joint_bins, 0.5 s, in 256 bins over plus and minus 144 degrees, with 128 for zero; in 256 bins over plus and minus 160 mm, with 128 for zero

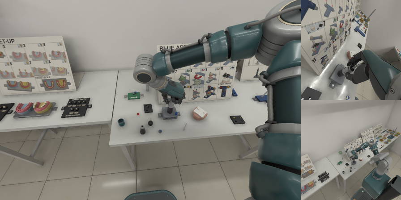R joints 117 26 -121 110 95 -103 162, 469 -139 111, 0 -5 -100, 5 -100 5, 19, tips 15 29 124, 24 63 126, 6 64 126, -10 40 66, -21 39 59. Torso joints 559. Base. Head -6 49. Camera 132 -10 517, 65 -6 -75, -10 -100 0

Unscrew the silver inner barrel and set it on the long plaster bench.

128 128 128 128 128 128 128 5 130 140 124 127 123 125 128 124 125 128 128 125 128 128 126 128 128 128 128 128 128
